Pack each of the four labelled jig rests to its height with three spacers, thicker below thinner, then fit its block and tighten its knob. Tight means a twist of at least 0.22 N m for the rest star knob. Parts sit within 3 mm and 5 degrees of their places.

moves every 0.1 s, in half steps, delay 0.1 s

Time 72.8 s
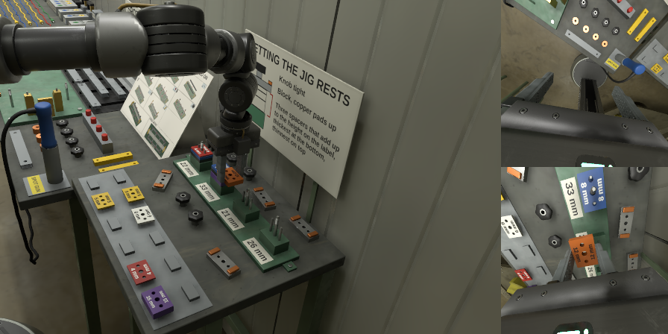C532 R504644461499600500584501554039e472552414 L339587522500600500579500439110e289511560

R545518491
R519516496
hold
hold
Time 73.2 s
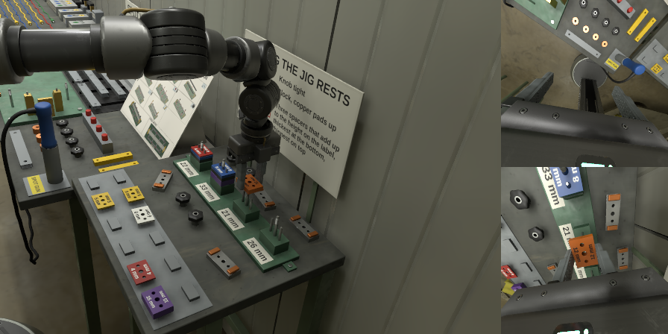C532 R510647460500600500584500554039e472555417 L339587522500600500579500439110e289511560

hold
hold
hold
R500502500
R500506498
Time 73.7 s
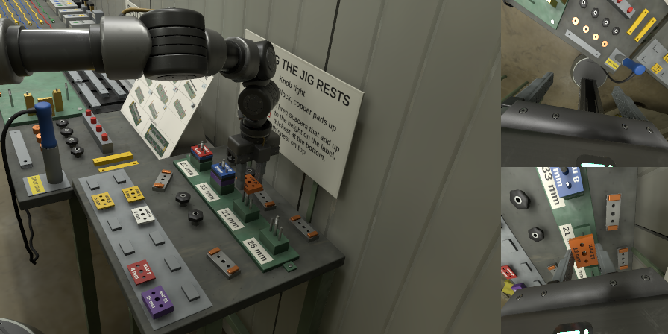C532 R510647460500600500584500554039e472555417 L339587522500600500579500439110e289511560

R500512498
R500516500
R500520500
R500526500
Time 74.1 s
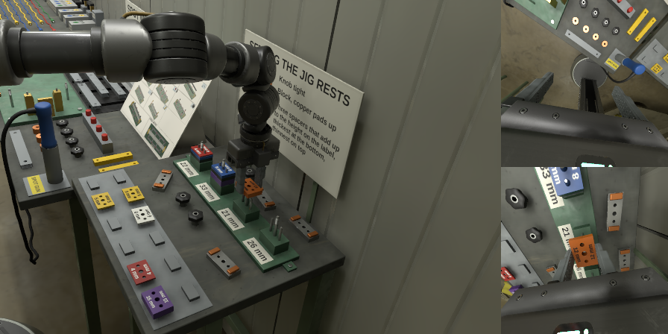C532 R510651460500600500584500554039e472557417 L339587522500600500579500439110e289511560

R500530500
R500530500
R500528500
R500526500
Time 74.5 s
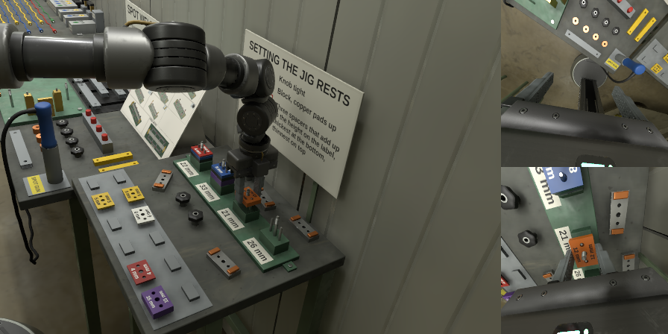C532 R510657460500600500584500554039e472561418 L339587522500600500579500439110e289511560

R500520500
R500512500
hold
hold
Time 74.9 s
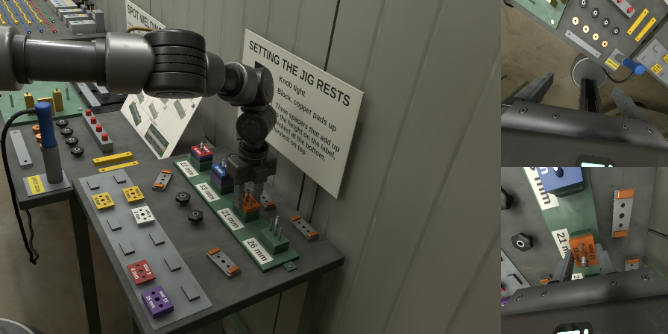C532 R510660460500600500584500554039e472563419 L339587522500600500579500439110e289511560

hold
R500500500500500500515
R500500500500500500511
hold
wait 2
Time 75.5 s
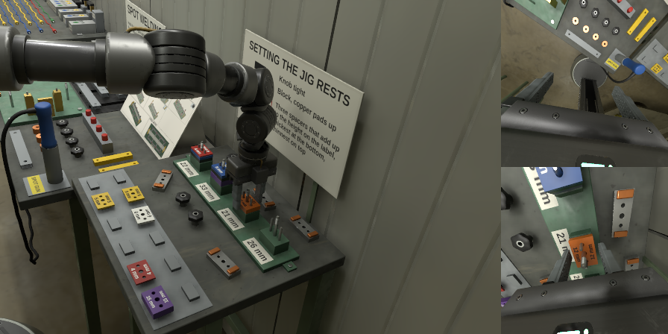C532 R510660460500600500584500554050e472563419 L339587522500600500579500439110e289511560

hold
R498488500
R498470500
R498444500
R498418502
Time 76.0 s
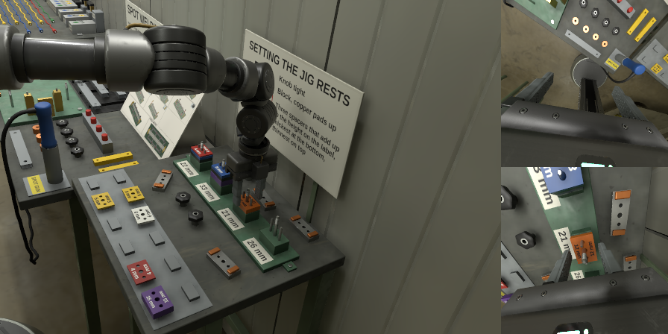C532 R510654460500600500584500553050e472559417 L339587522500600500579500439110e289511560

R477420503
R445448507
R420482512500502500500
R405512513
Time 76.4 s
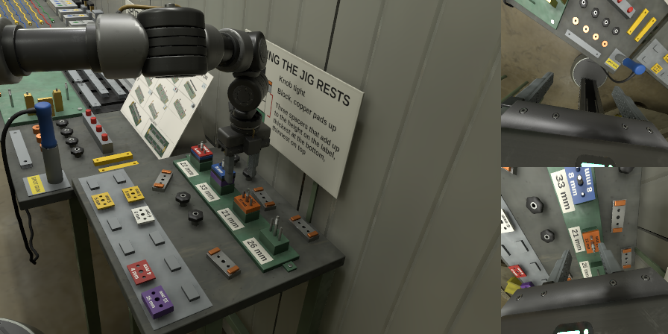C532 R499642461501600500585499553050e473552410 L338587522500600500579500439110e289511560

R399530514
R399534516500502502500
R396534518
R395536515500502502500e500514518
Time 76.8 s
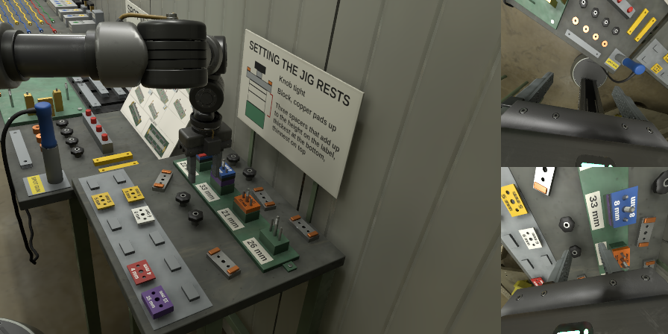C532 R474650465501600500586500552050e473556409 L339587522500600500579500439110e289511560

R397534516
R399534516
R399536514500502502500
R399534514
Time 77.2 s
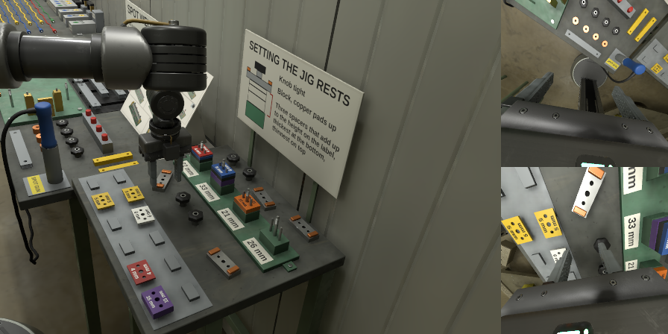C532 R455657468500600500586500551050e472561417 L339587522500600500579500439110e290510560

R412528513
R434522511
R462512507e495506525
hold
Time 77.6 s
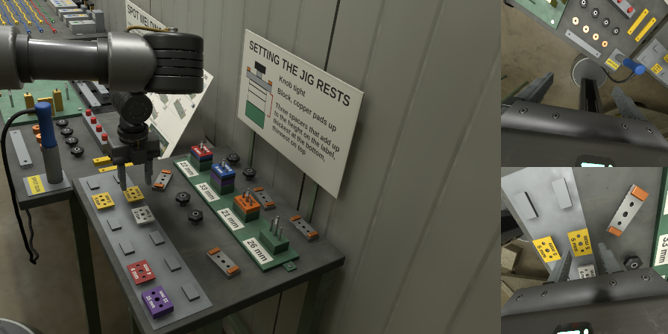C532 R440662470500600500586500551050e470565426 L339587522500600500579500439110e289511560

R498500500
R500500500500500500500
hold
hold
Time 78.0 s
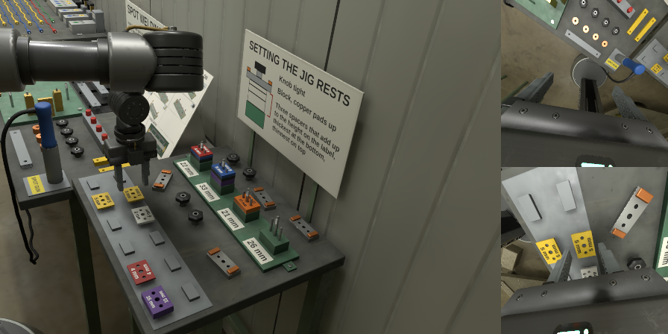C532 R440662470500600500586500550050e470565427 L339587522500600500579500439110e289511559

R500516500
R498534500500502500500
R500532500
R500520500
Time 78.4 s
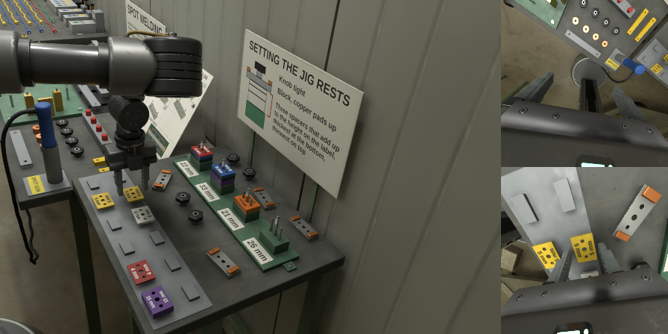C532 R439667470500600500587500550050e470569427 L339587522500600500579500439110e289511559

R500510500
hold
hold
R500498500500500500477
hold
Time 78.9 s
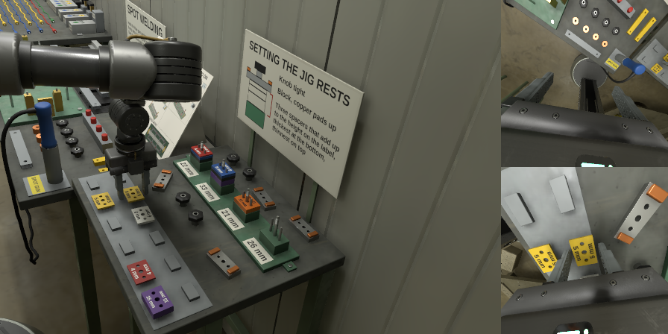C532 R439668470500600500587500550050e470569427 L338587522500600500579500439110e289511559

R500500500
hold
hold
hold
R506484499
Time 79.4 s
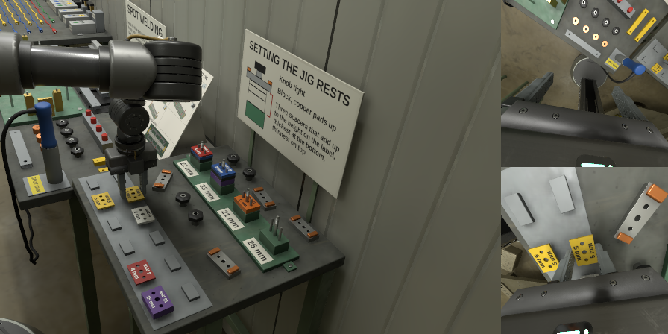C532 R439668470500600500587500550039e470569427 L339587522500600500579500439110e289511559

R517464497
R546452493500498500500
R574450489
R591458486
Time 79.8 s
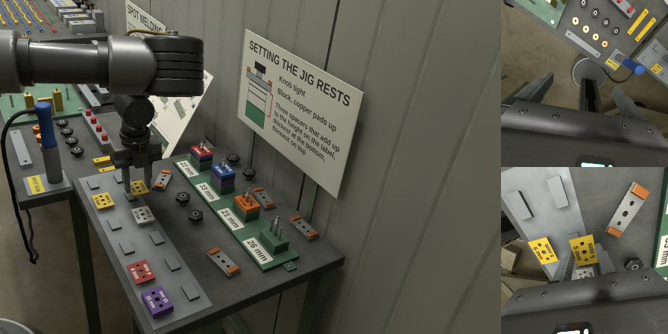C532 R447660469500600500586500551039e472563420 L338587522500600500579500439110e289511559

R599468484500498500500e505472454
R601472484e504472462
R599472485
R599472485500498498500
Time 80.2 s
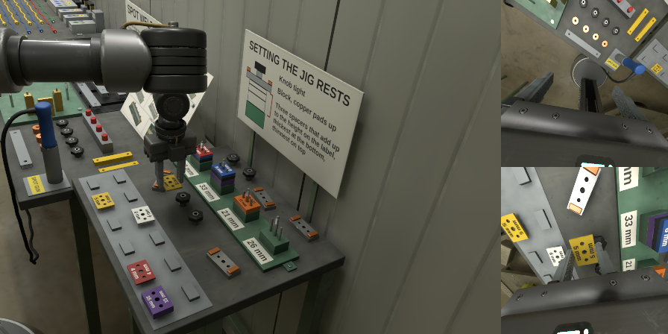C532 R468653466499600500586501551039e473558411 L339587522500600500579500439110e289511559

R601474486
R601474486
R599474485500498500500
R599478485
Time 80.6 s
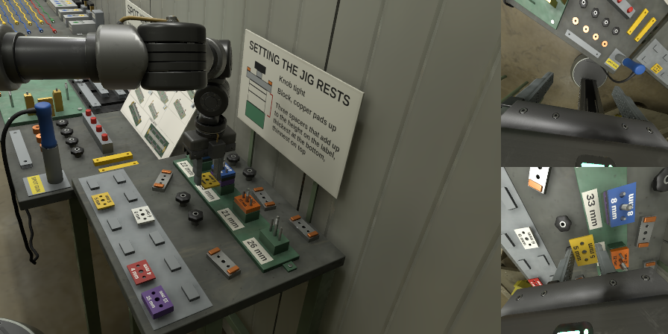C532 R491647463499600500585501552039e473555410 L339587522500600500579500439110e289511559

R597486485498498498500
R569502490
R540516494
R519514498500500498500
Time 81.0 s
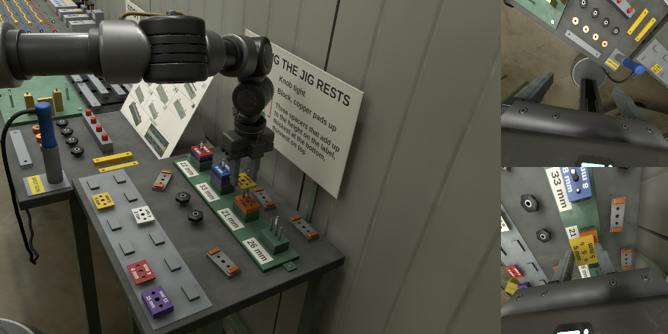C532 R508646460499600500584501554039e472557416 L339587522500600500579500439110e289511559

hold
hold
hold
hold
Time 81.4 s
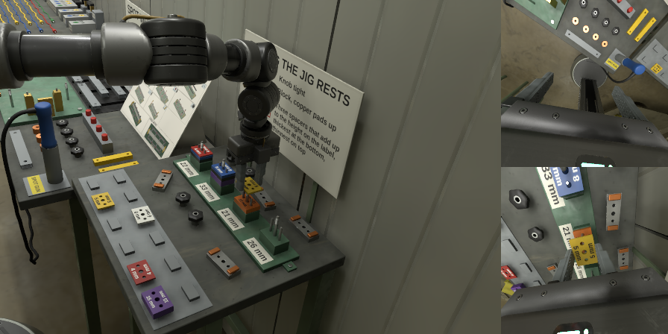C532 R510647460500600500584500554039e472557416 L339587522500600500579500439110e289511559

hold
R500504500
R500508500
R498512500
R500514500
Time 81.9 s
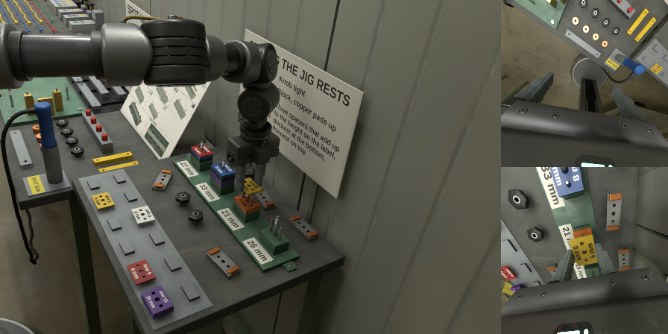C532 R510648460500600500584500553039e472558416 L339587522500600500579500439110e289511559

R500522500
R500528500e501510504
R500532500e501514506
R500528500e499514506
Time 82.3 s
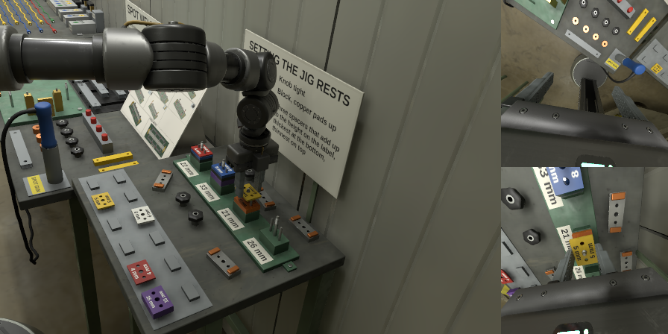C532 R510654460500600500585500553039e472561417 L339587522500600500579500439110e289511559

R500520500
R498512500
hold
R500500500
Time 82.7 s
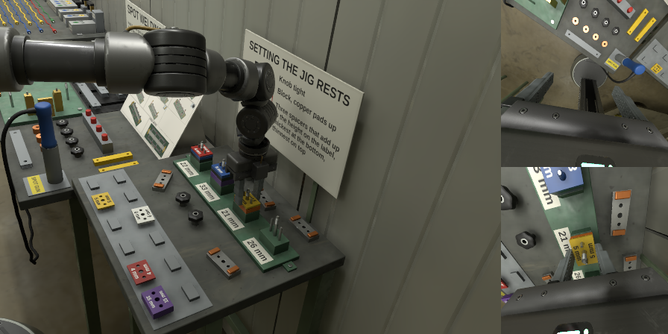C532 R510658460500600500584500554039e472563418 L339587522500600500579500439110e289511559

hold
hold
R500500500500500500514
R500500500500500500511
hold
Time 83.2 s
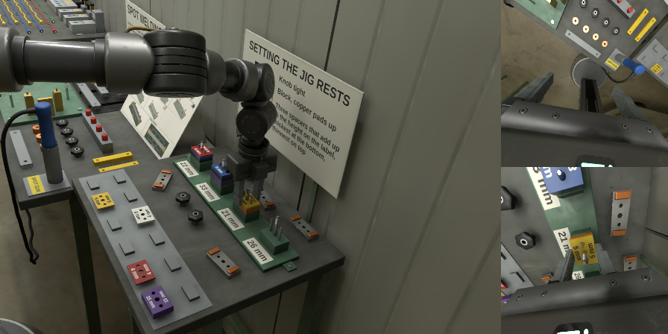C532 R510658460500600500585500553053e472563418 L339587522500600500579500439110e289511559

hold
R500496500
R500480500
R498460500
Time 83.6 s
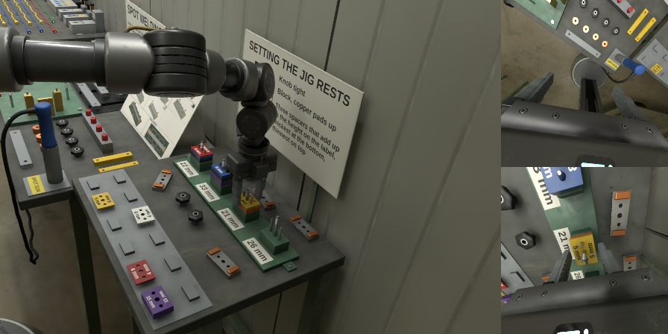C532 R510655460500600500585500553050e472562418 L339587522500600500579500439110e289511559

R493438494
R485428485
R463450462
R441482439
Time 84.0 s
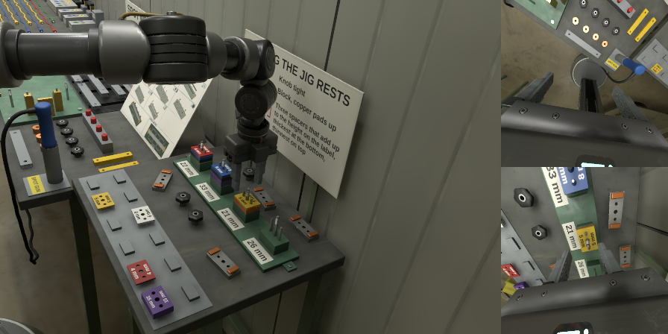C532 R506644456500600500584500553050e473554408 L338587522500600500579500439110e289511559

R431510427
R430526424e495510405
R427532426e490512408
R427532428
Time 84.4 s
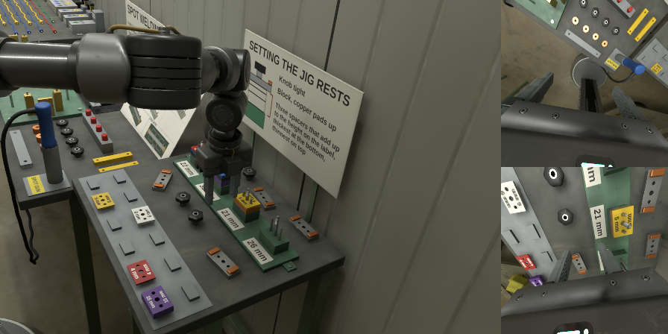C532 R491648440501600500585499553050e472556387 L339587522500600500579500439110e289511559

R427532428
R427530426
R427532426
R427532426
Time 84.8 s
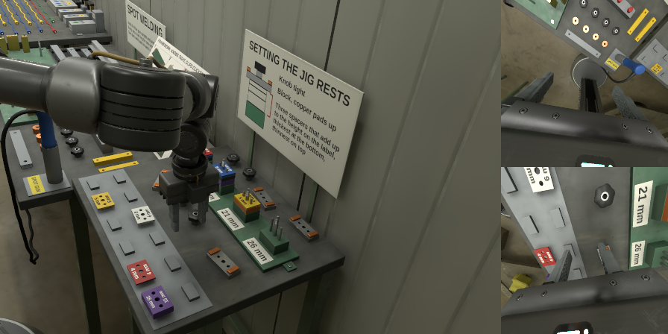C532 R474655424501600500584500553050e468562369 L339587522500600500579500439110e289511559

R429530426
R432530431
R446524446
R462514464
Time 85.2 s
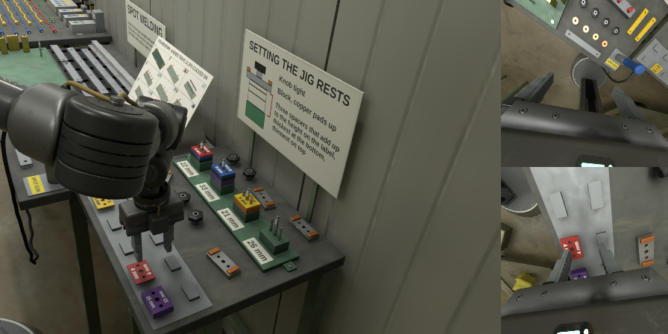C532 R460661409501600500585500553050e461566355 L338587522500600500579500439110e289511559

R481508482
hold
R500500500
hold
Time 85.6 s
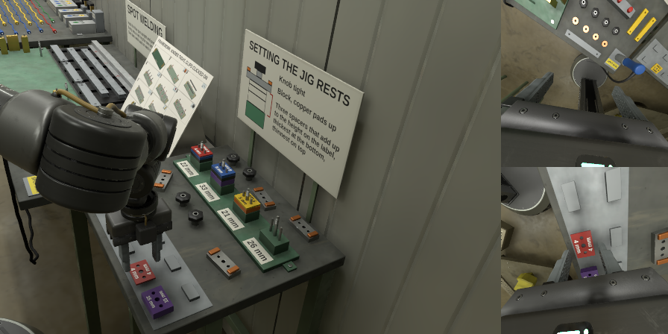C532 R458662407500600500585500553050e459567352 L339587522500600500579500439110e289511559

R500502500
R498518500
R496532499
R498530500
R500520502
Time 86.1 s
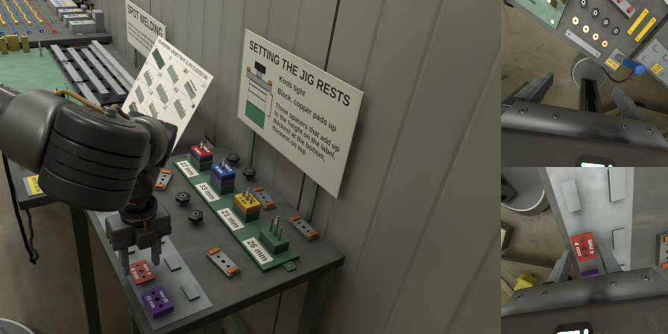C532 R458666407500600500584500553050e461568354 L339587522500600500579500439110e289511559

hold
hold
R500500498
R500500500500500500478
